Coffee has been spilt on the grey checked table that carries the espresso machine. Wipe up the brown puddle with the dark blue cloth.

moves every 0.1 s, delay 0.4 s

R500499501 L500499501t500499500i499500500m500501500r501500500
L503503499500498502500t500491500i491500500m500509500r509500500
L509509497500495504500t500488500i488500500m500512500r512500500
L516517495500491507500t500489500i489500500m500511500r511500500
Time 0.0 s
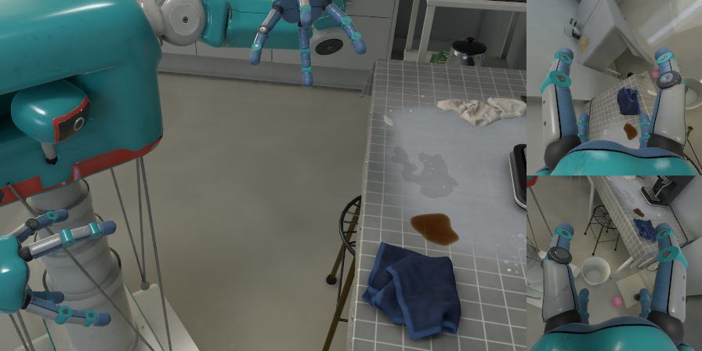C538 R445616356565549559548534419126t500427623i572500623m500572623r428500623e356634341 L516578421506550414400509498126t500573623i573500623m500427623r427500623e531606509

R499498500 L521524494500487509500t500492500i489500500m500511500r511500500
L524528492500485511500t500494500i489500500m500511500r511500500
L524528491500485511500t500495500i491500500m500509500r509500500
L524529491500485511500t500495500i496500500m500504500r504500500
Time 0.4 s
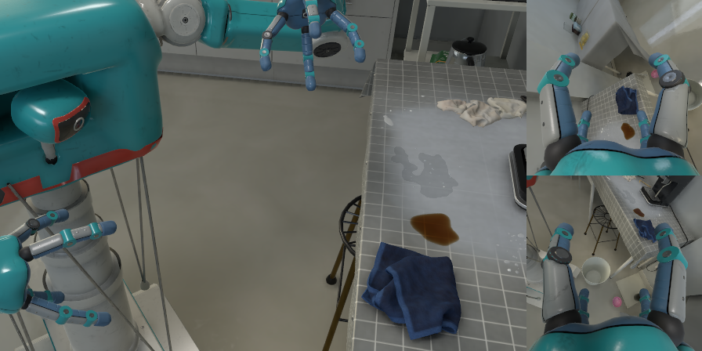C538 R445616356565549559548534419126t500427623i572500623m500572623r428500623e357634341 L520583419509551414400503491109t500561623i561500623m500439623r439500623e530610510

L524529492500485511500t500497500
L523529491500485511500t500496500i487500499m500513499r513500499
L523529491500485511500t500500499i499500500m500501500r501500500
L522529490500485511500t500495500i493500500m500507500r507500500
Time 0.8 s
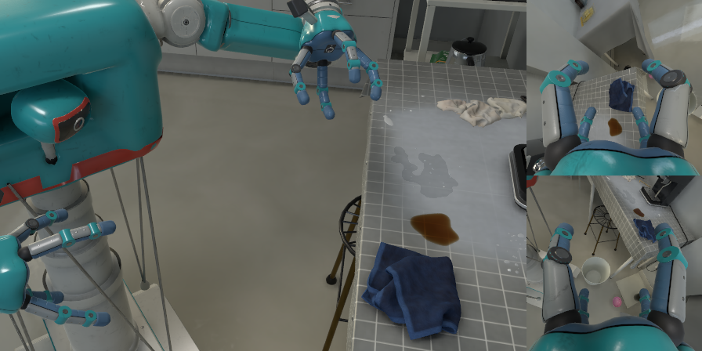C538 R445616356565549559548534419126t500427623i572500623m500572623r428500623e356634341 L531596415519554418406486469091t500554624i551500623m500449623r449500623e527617511

R500499501 L522530490500485511500t500498500i505500500m500495500r495500500
L521530490500485511500t500499500
L520531489500485511500e496518485
L519531489500485511500e495518483
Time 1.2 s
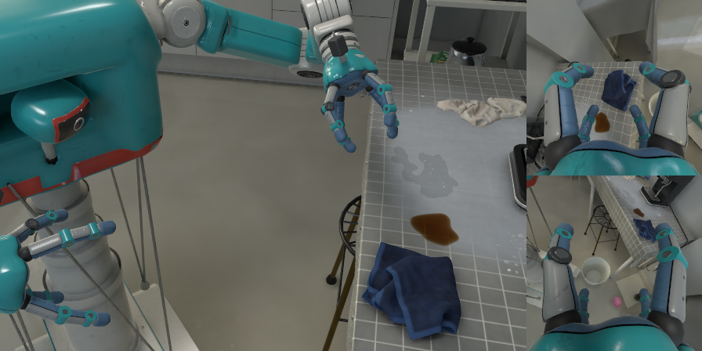C538 R445616356565549559548534419126t500427623i572500623m500572623r428500623e356634341 L541610411528558424419471449083t500551623i546500623m500454623r454500623e525622509

L517531488500485511500e495516482
L515531488500486511500e496515482
L513529488500487510500e496514482
L511524490500489508500
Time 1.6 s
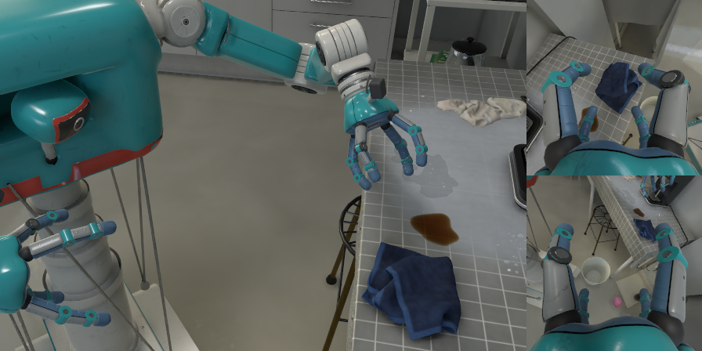C538 R445616356565549559548534419126t500427623i572500623m500572623r428500623e356634341 L551625406534564431439459432085t500550623i549500623m500451623r451500623e523629503

L507518493500491506500
L503511496500495504500
L501503498500498501500
hold
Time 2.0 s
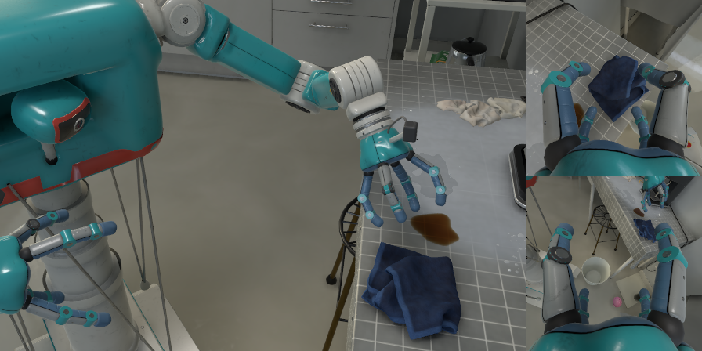C538 R445616356565549559548534419126t500427623i572500623m500572623r428500623e357634341 L557638400536570438460451422086t500550623i549500623m500451623r451500623e522635495

hold
hold
hold
L499498502
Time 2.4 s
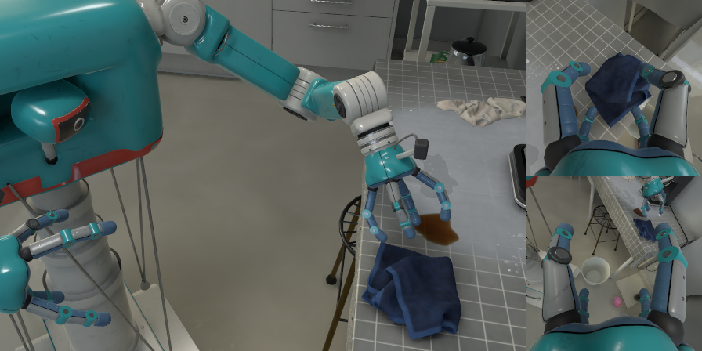C538 R445616356565549559548534419126t500427623i572500623m500572623r428500623e356634341 L558641399537571440466450420086t500550623i549500623m500451623r451500623e521636493

L499497502
hold
hold
hold
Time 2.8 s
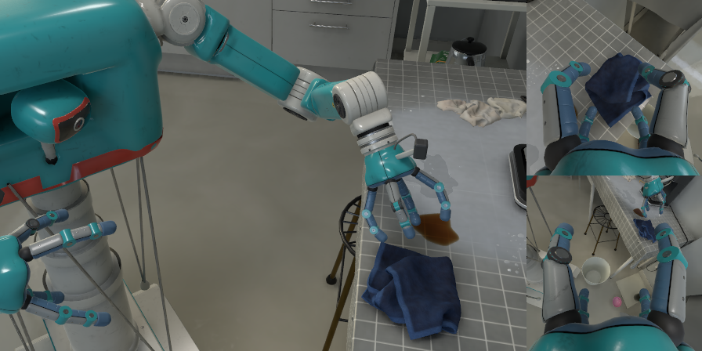C538 R445616356565549559548534419126t500427623i572500623m500572623r428500623e356634341 L557641399537571440466450420086t500550623i549500623m500451623r451500623e521636494

L503502498
L508508493
L513514488
L517520485
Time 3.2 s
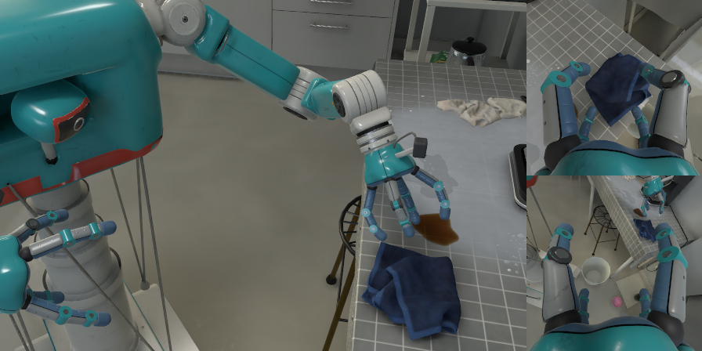C538 R445616356565549559548534419126t500427623i572500623m500572623r428500623e356634341 L557641399537571440466450420086t500550623i549500623m500451623r451500623e521636494

L517524485500501500500
L515528487
L510526491
L505521496
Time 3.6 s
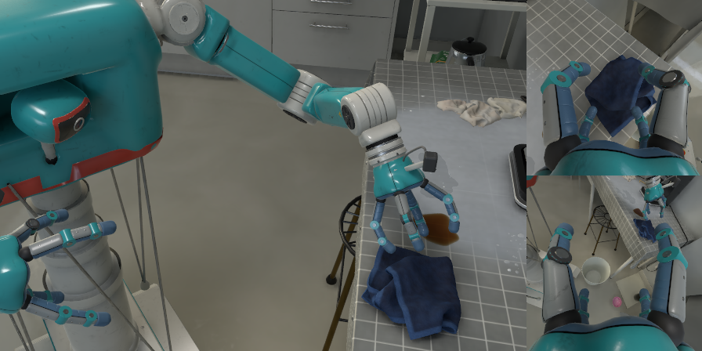C538 R445616356565549559548534419126t500427623i572500623m500572623r428500623e356634341 L563647394537571440466451420086t500550623i549500623m500451623r451500623e521637490

L501514499
L500508501
hold
Lr497500500
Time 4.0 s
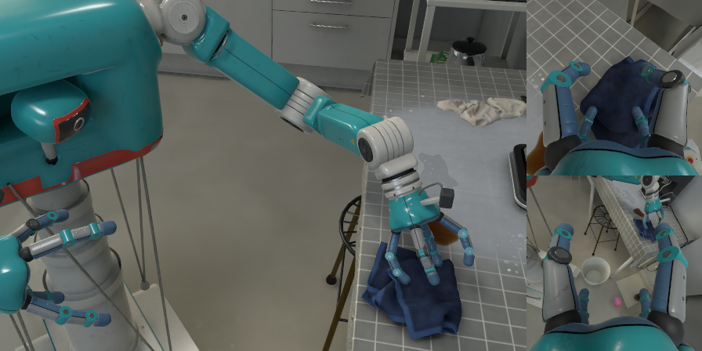C538 R445616356565549559548534419126t500427623i572500623m500572623r428500623e356634341 L567659390536571440465450421086t500550623i549500623m500451623r451500623e520639486

Lr496500501
Lm500498500r495500501
L500499500500500500500t500499500i499500500m500500501r499500501
L500501500t500495500i495500500m500505500r505500500
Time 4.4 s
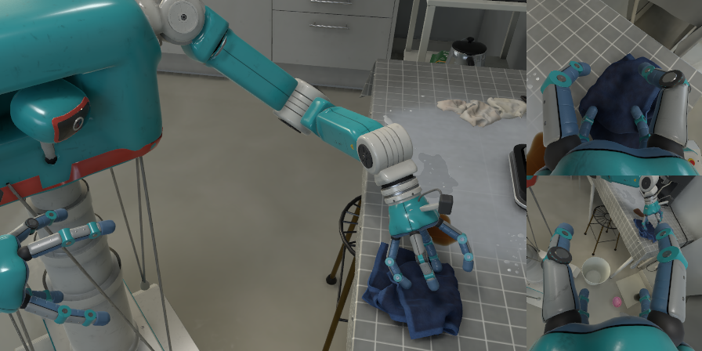C538 R445616356565549559548534419126t500427623i572500623m500572623r428500623e356634341 L567660390536571439465450421085t500550623i549500623m500452623r453500623e519640486

L501504501
L500505502t500495500i495500500m500505500r505500500
L500504502t500495500i495500500m500505500r505500500
L500504501t500495500i495500500m500505500r505500500
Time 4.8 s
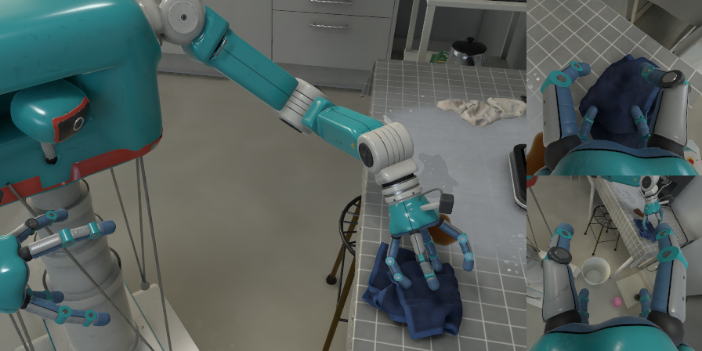C538 R445616356565549559548534419126t500427623i572500623m500572623r428500623e356634341 L567659389535571439465450421082t500548623i548500623m500453623r454500623e520639486

Lt500495500i495500500m500505500r504500500
L500503501t500495500i495500500m500505500r504500501
L500503501t500495500i495500500m500505500r504500501
L500503501t500495500i495500500m500504500r504500501
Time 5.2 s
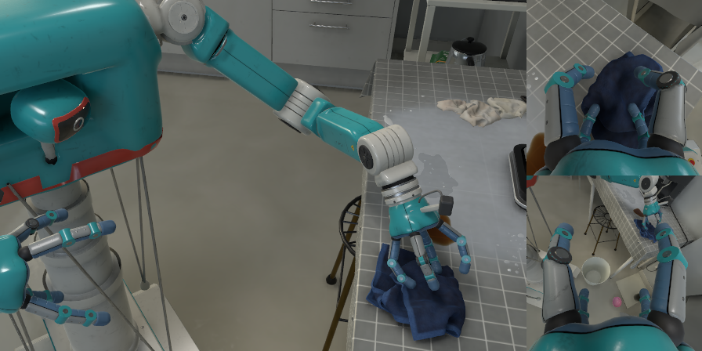C538 R445616356565549559548534419126t500427623i572500623m500572623r428500623e356634341 L567660390535571439465450421068t500542623i542500623m500460623r463500622e519640486

L500503501t500495500i495500500m500504501r504500501
L500503501t500495500i495500500m500504501r504500501
L500503501t500495500i495500500m500504501r504500501
L500503501t500495500i495500500m500505500r504500500
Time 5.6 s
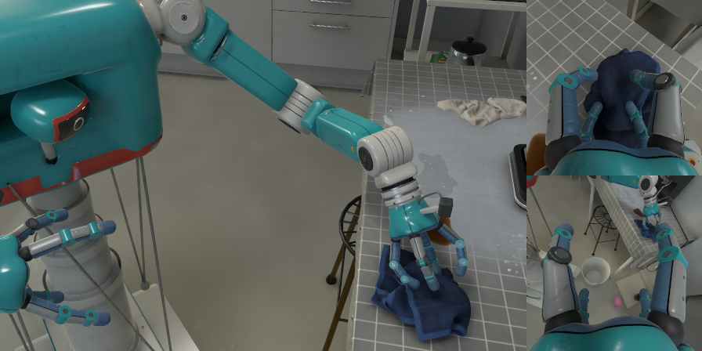C538 R445616356565549559548534419126t500427623i572500623m500572623r428500623e356634341 L567661390535571439465450421056t500536623i537500623m500466623r469500623e519640486

L500503501t500495500i495500500m500505500r505500500
L500503501t500495500i495500500m500505500r504500500
Lt500495500i495500500m500505500r504500501
L500503501t500495500i495500500m500505500r504500501
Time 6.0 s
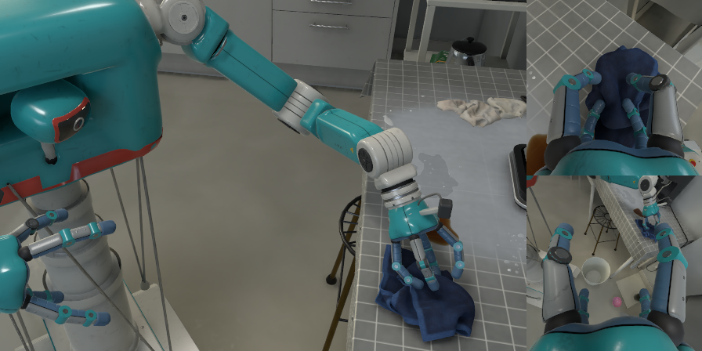C538 R445616356565549559548534419126t500427623i572500623m500572623r428500623e356634341 L567662390536571439465450421044t500529623i531500623m500472623r476500623e519640486

Lt500495500i495500500m500505500r504500500
L500503501t500495500i495500500m500506500r505500500
L500504501t500495500i495500500m500506500r506500500
Lt500495500i494500500m500507499
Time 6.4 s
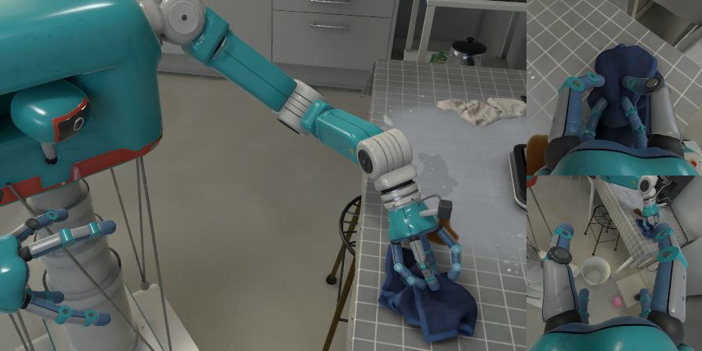C538 R445616356565549559548534419126t500427623i572500623m500572623r428500623e356634341 L568662390536571439465450421033t500523623i525500623m500476623r481500623e519641486

L499504501t500495500i494500500m500508499r507500499
Lt500495500i494500500m500503499r503500499
L500505501t500495500i494500500
L500506501t500495500i494500500
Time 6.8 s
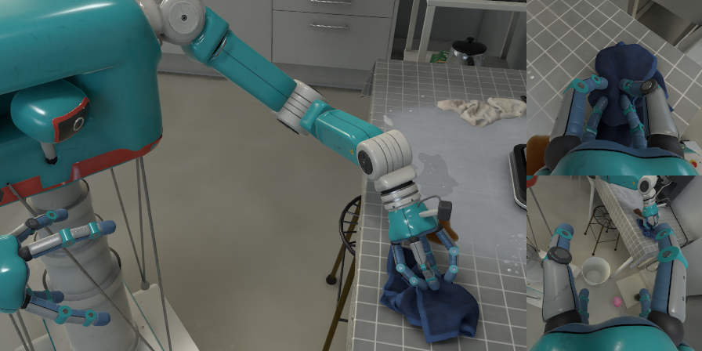C538 R445616356565549559548534419126t500427623i572500623m500572623r428500623e356634341 L568663390536571439465450421025t500517623i520500623m500479624r484500624e518641486

Lt500495500i493500500
L500506501t500495500i493500499
L500507501t500494500i492500499
Lt500493499i491500498
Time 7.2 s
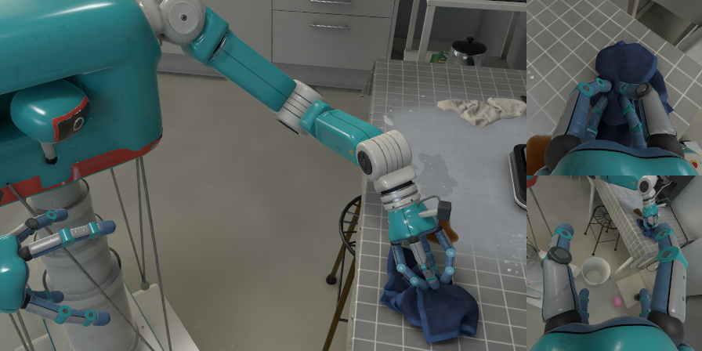C538 R445616356565549559548534419126t500427623i572500623m500572623r428500623e356634341 L568663390536571439465450421018t500511623i514500624m500479624r484500624e518641487

Lt500497498i489500500
L499501502501498501500t500490494i486500492m500512495r511500495
L500491502501496501500t500480488i472500480m500526487r525500486
L501477505501495500500t500472480i463500465m500536475r535500474
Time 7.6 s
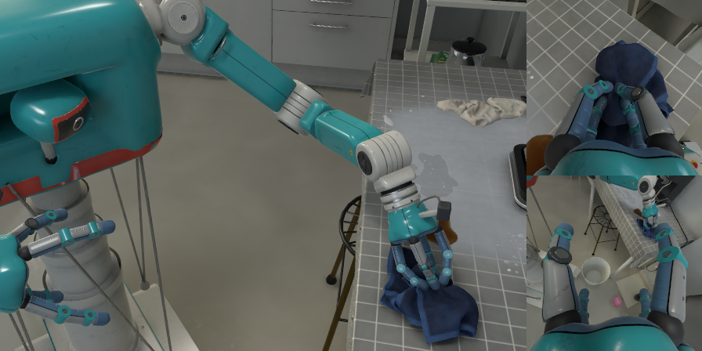C538 R445616356565549559548534419126t500427623i572500623m500572623r428500623e356634341 L568663390536570439464450421016t500509626i511500626m500479624r484500624e518641486

L502462509500493500500t500472479i462500464m500536473r535500472
L505458515500491500500m500535474r533500473
L507462522500491500500i462500465m500534475r533500474e507490506
L510469529500491500500
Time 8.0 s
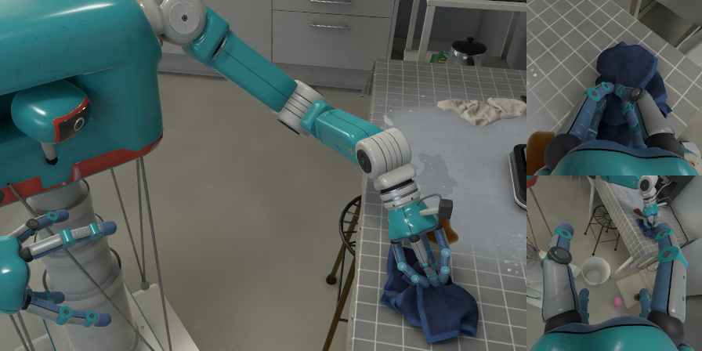C538 R445616356564549559548534419126t500427623i572500623m500572623r428500623e357634341 L568659391538572442469451419010t500506624i509500626m500483623r487500623e519640486

L512478535500491500500
L513487537501492500500
L513494537501492500500
L511499531500493500500
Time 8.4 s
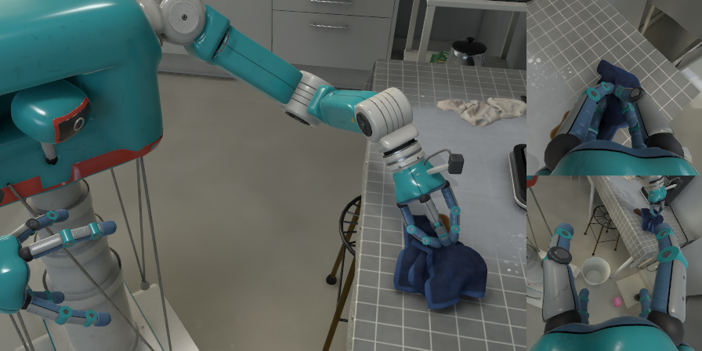C538 R445616356565549559548534419126t500427623i572500623m500572623r428500623e357634341 L571643400546572447480451415008t500505623i509500626m500484623r488500622e523635490

L509503523500495500500t500474480
L505502514500497500500
L502500506500498500500
hold
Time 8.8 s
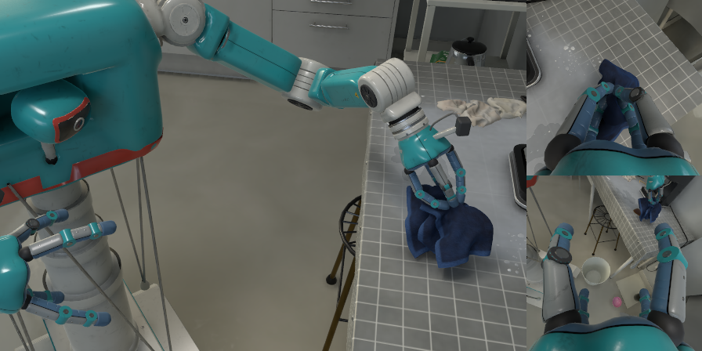C538 R445616356564549559548534419126t500427623i572500623m500572623r428500623e356634341 L577640415551572453490451413008t500505623i509500626m500484623r488500622e522633500

hold
hold
L499504501
L499516500
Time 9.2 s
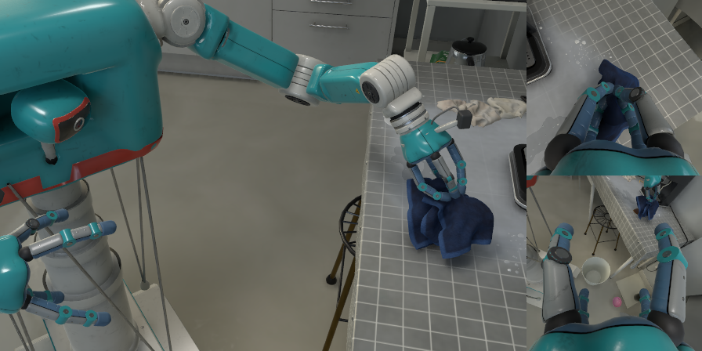C538 R445616356565549559548534419126t500427623i572500623m500572623r428500623e356634341 L579641419553572455492451413008t500505623i509500626m500484623r488500622e521633502

L499529500
L499540500
L499541501
L500533501
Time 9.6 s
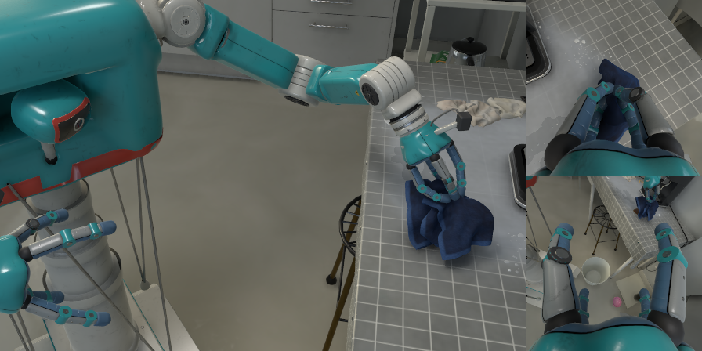C538 R445616356565549559548534419126t500427623i572500623m500572623r428500623e356634341 L579645419553572455492451413008t500505623i509500626m500484623r488500622e520634502

L494521505
L483513514
L478508524
L482506531
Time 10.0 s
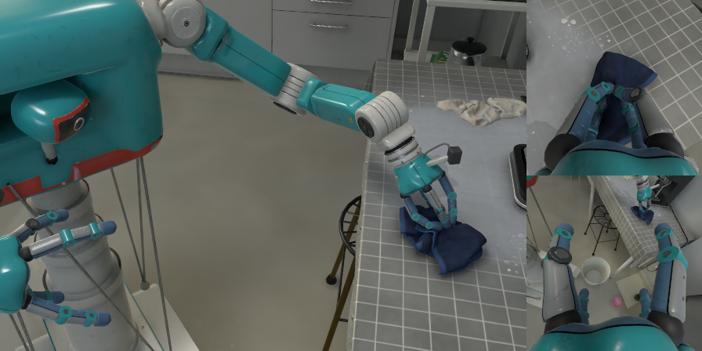C538 R445616356565549559548534419126t500427623i572500623m500572623r428500623e356634341 L579661419553572455492451413008t500505623i509500626m500484623r488500622e515640504

L493506534
L506505534
L517505529
L527505519
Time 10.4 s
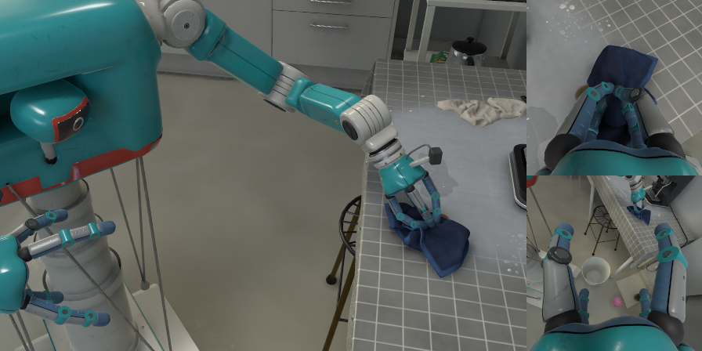C538 R445616356565549559548534419126t500427623i572500623m500572623r428500623e356634341 L572662427554571454491450414008t500505623i509500626m500484623r488500622e510641513

L532504506
L532504493
L526504481
L517503471
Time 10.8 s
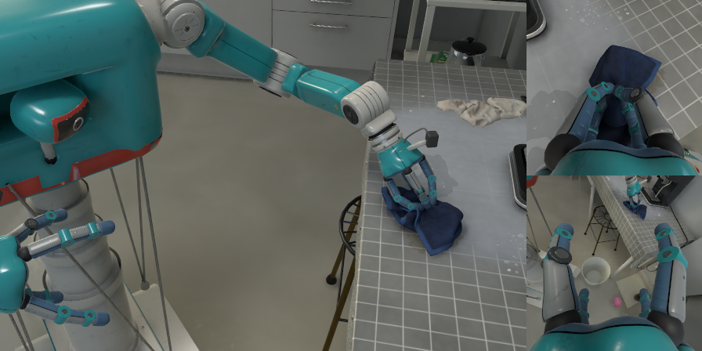C538 R445616356565549559548534419126t500427623i572500623m500572623r428500623e356634341 L578662437553571454492450414008t500505623i509500626m500484623r488500622e509637520

L506503467
L493503468
L481503475
L472504486
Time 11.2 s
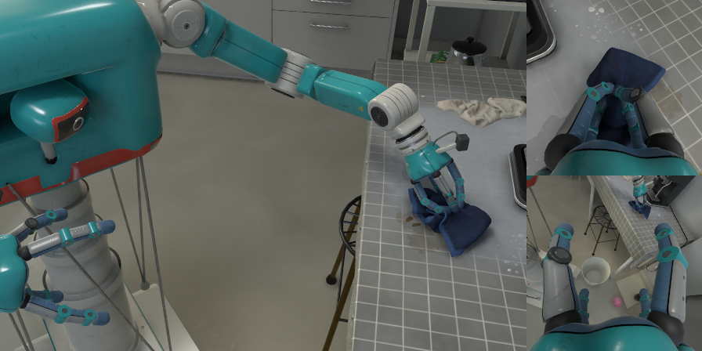C538 R445616356565549559548534419126t500427623i572500623m500572623r428500623e356634341 L589662430553572455492451413008t500505623i509500626m500484623r488500622e516635510

L469504498
L471503511
L478504521
L487504528500500501500
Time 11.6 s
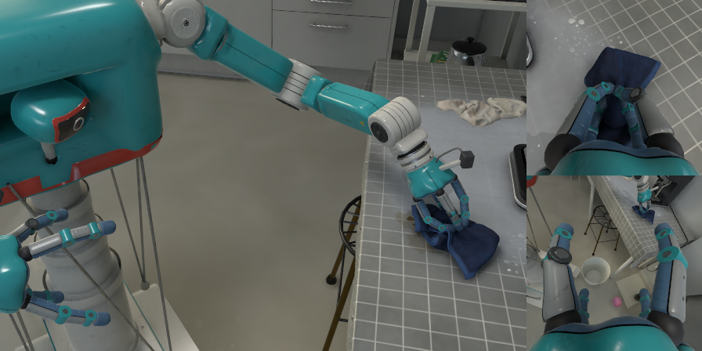C538 R445616356565549559548534419126t500427623i572500623m500572623r428500623e356634341 L582662420553571455492451413008t500505623i509500626m500484623r488500622e517638505

L497504529
L507504527
L515503520
L520503511
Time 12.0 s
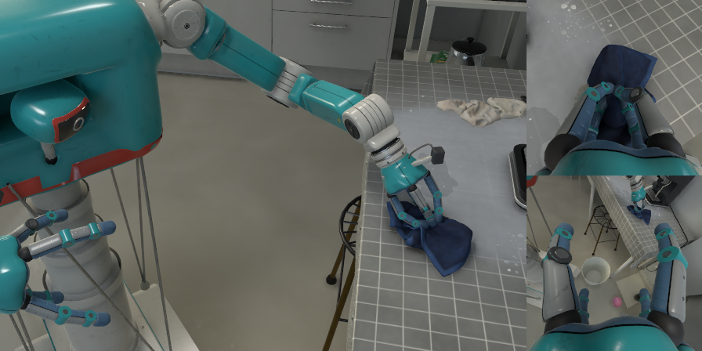C538 R445616356565549559548534419126t500427623i572500623m500572623r428500623e357634341 L574662427553571454491450414008t500505623i509500626m500484623r488500622e511639514

L521504502
L520503493
L516503486
L509503482
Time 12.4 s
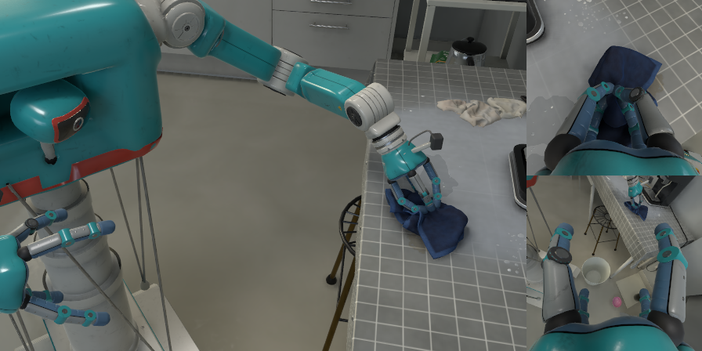C538 R445616356565549559548534419126t500427623i572500623m500572623r428500623e356634341 L579662434553571454491450414008t500505623i509500626m500484623r488500622e511636519

L501503482
L494503485
L489503490
L486504495
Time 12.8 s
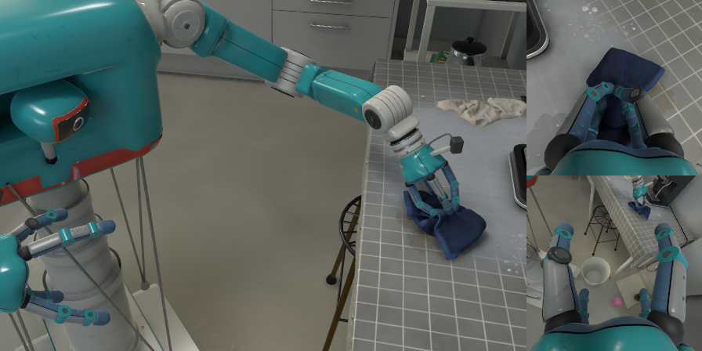C538 R445616356565549559548534419126t500427623i572500623m500572623r428500623e356634341 L585662429553572454492451413008t500505623i509500626m500484623r488500622e516635512

L488504499
L492504501
L496503501
hold
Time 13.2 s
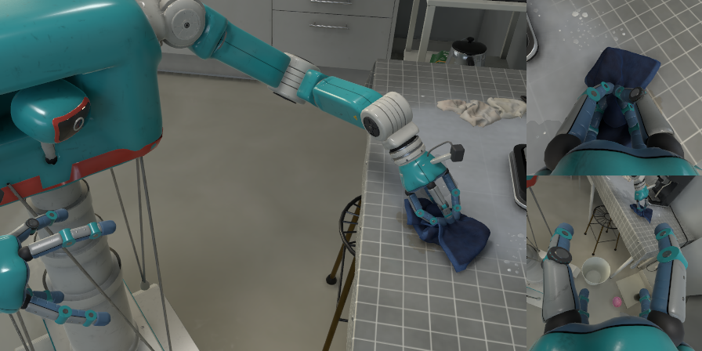C538 R445616356565549559548534419126t500427623i572500623m500572623r428500623e356634341 L582662425553571454491451413008t500505623i509500626m500484623r488500622e515636510

hold
L499489500500501501500
L498477498500503501500
L497463490500505501500
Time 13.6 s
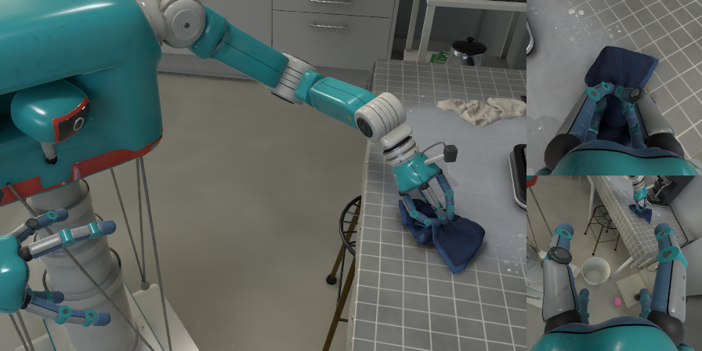C538 R445616356565549559548534419126t500427623i572500623m500572623r428500623e356634341 L580662425553571454491451413008t500505623i509500626m500484623r488500622e515637511

L496454482500506501500
L495455473500506500500
L493463464500507500500
L492477456500507501500
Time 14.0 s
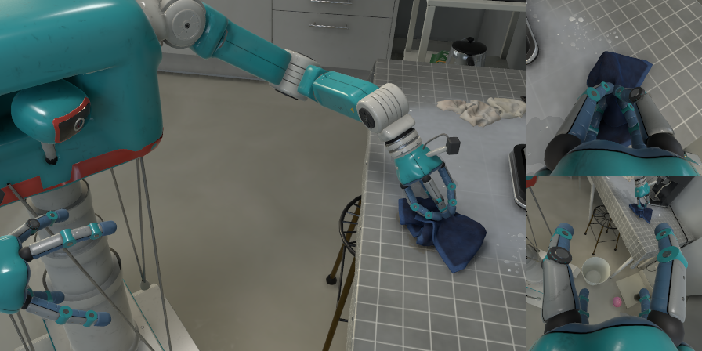C538 R445616356565549559548534419126t500427623i572500623m500572623r428500623e357634341 L579653423550572452488451414008t500505623i509500626m500484623r488500622e518632510

L492492452500507500500e510500459
L492510454500507500500e502509463
L492525460499507500500
L494535472499507500500
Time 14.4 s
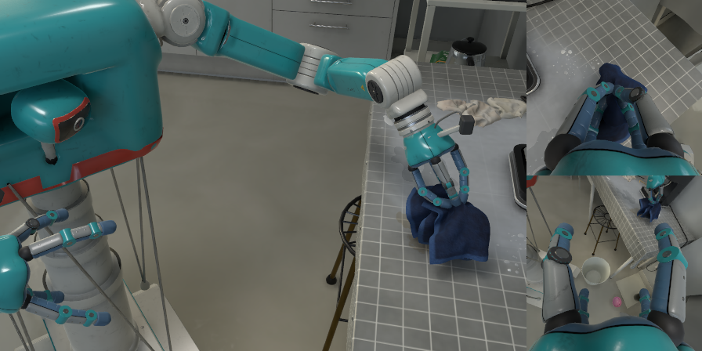C538 R445616356565549559548534419126t500427623i572500623m500572623r428500623e356634341 L576638407545572447479451415008t500505623i509500626m500484623r489500622e527626498

L496538483500506500500
L498533492500505500500
L499525497499504500500
L500512500
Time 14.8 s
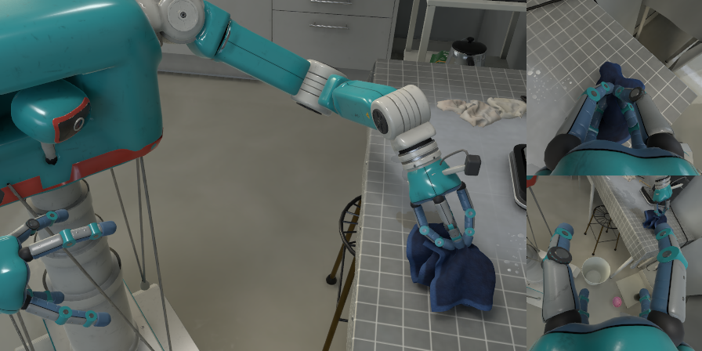C538 R445616356565549559548534419126t500427623i572500623m500572623r428500623e356634341 L573648390539572443471451418008t500505623i509500626m500484623r489500622e526630485

L500503501
hold
hold
L499498501t500475481i463500466m500533476r531500475
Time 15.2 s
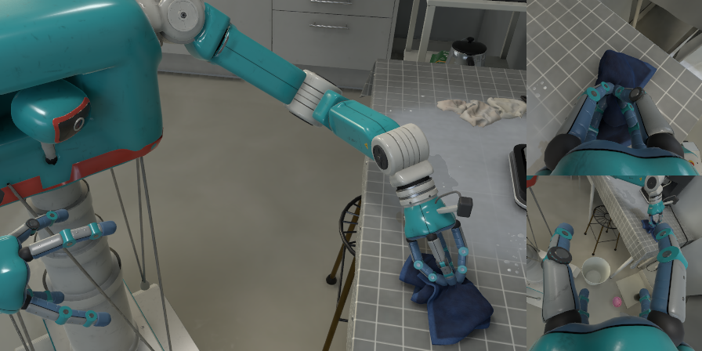C538 R445616356565549559548534419126t500427623i572500623m500572623r428500623e356634341 L573659387536572440466450420008t500505623i509500625m500484623r489500622e524634484

L499496500t500494496i480500486m500517492r515500492
L500495500t500530507i521500504m500477506r473500507
L500494501t500563501i558500500m500448501r443500502
L500493501t500562500i560500498m500444497r438500497
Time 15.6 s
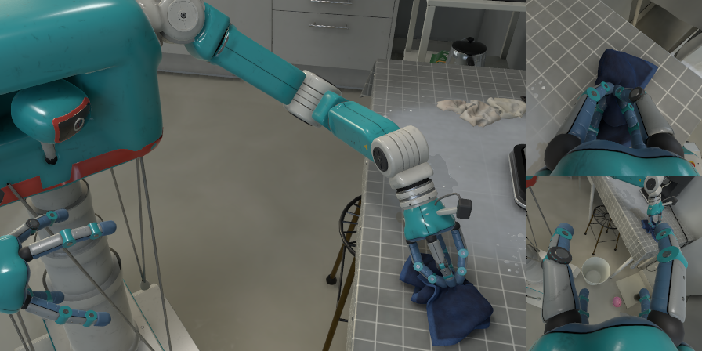C538 R445616356565549559548534419126t500427623i572500623m500572623r428500623e356634341 L572659387536572440466450420008t500505623i509500625m500484623r489500622e524634484

L499493501t500541493i547500493m500452490r446500488
L499493501i522500493m500468487r463500484
L500491500i508500497m500495497r475500486
L499483501m500507502
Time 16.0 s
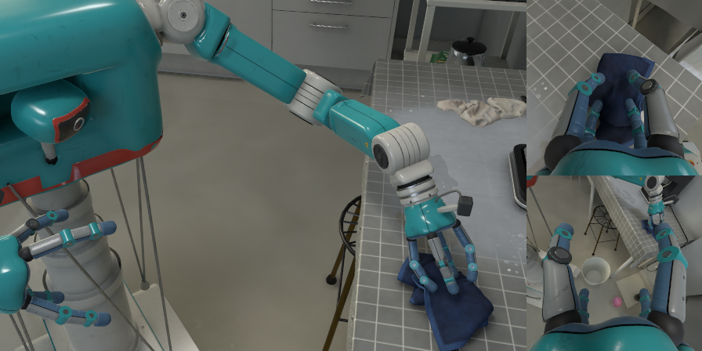C538 R445616356565549559548534419126t500427623i572500623m500572623r428500623e356634341 L573657387536572440466450420100t500558628i552500630m500445628r446500628e525633484

L498472503t500499500m500508503r495500496e505492500
L495461508r510500506e507489504
L491455514m500501500r516500510e508485509
L486456522r515500509e507484516
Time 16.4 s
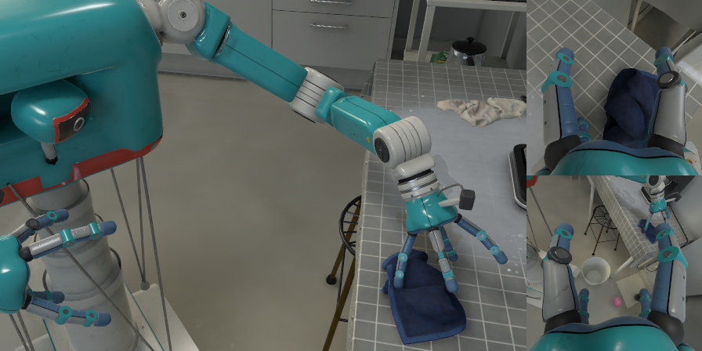C538 R445616356564549559548534419126t500427623i572500623m500572623r428500623e356634341 L572653387535572440466450420126t500574623i573500623m500423622r410500614e526631484

L482460527r510500505e505485522
L481467530501501500500e502488525
L481474530r503500501
L483482526
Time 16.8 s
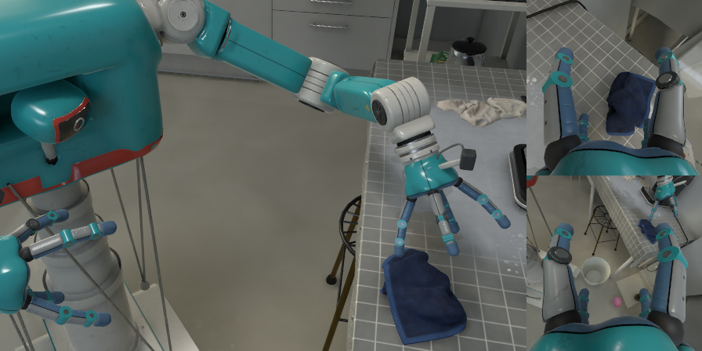C538 R445616356565549559548534419126t500427623i572500623m500572623r428500623e356634341 L569635393536572440466450420126t500573623i573500623m500427623r422500621e529625488

L487488520
L494493511
hold
hold
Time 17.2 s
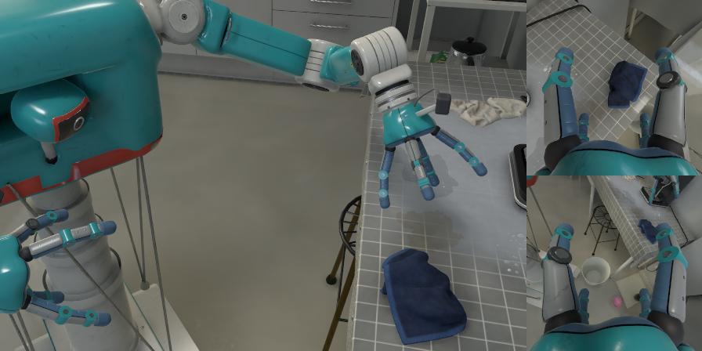C538 R445616356564549559548534419126t500427623i572500623m500572623r428500623e356634341 L561624406536572440466451420126t500572623i573500623m500427623r427500623e529621499

hold
L499499500
hold
hold
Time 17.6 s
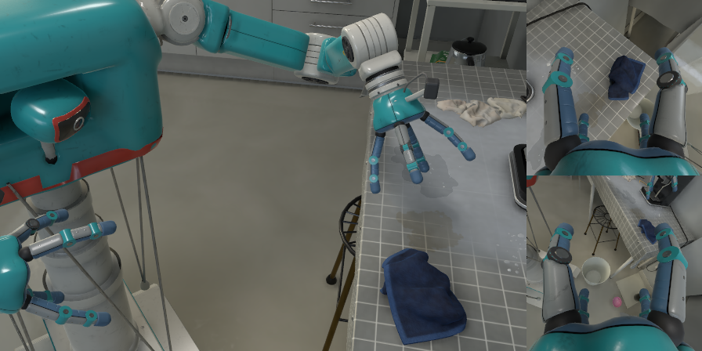C538 R445616356564549559548534419126t500427623i572500623m500572623r428500623e356634341 L560622409535572440466451420126t500572623i573500623m500427623r427500623e529620502

hold
hold
hold
hold
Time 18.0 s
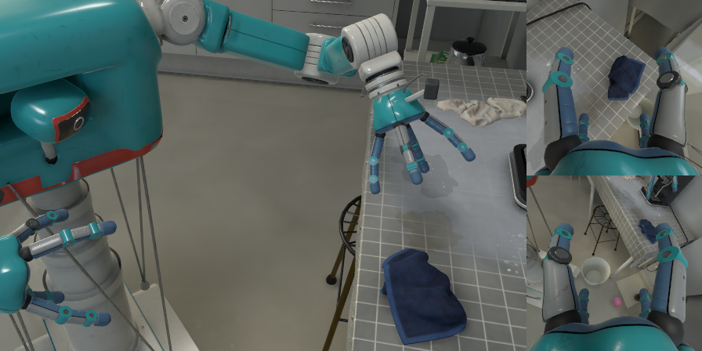C538 R445616356565549559548534419126t500427623i572500623m500572623r428500623e356634341 L560622408535572440466451420126t500572623i573500623m500427623r427500623e529620502

hold
hold
hold
hold
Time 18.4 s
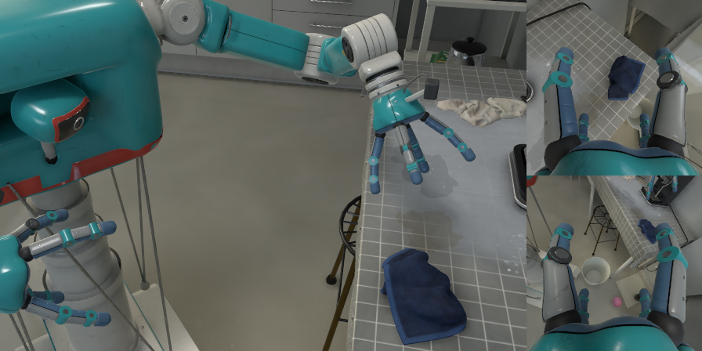C538 R445616356565549559548534419126t500427623i572500623m500572623r428500623e356634341 L560622408535572440466451420126t500572623i573500623m500427623r427500623e529620502

hold
hold
hold
hold
